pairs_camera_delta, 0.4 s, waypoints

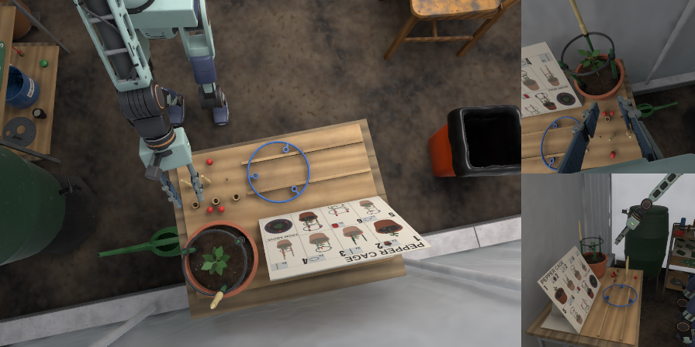R -179 56 835, 15 69 71, -97 26 -4, 43. Base. Camera 1097, 0 -17 -99

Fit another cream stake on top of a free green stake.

position x=-54 y=-63 z=+128 rotation rx=+3.5 ry=-0.4 rz=+1.4
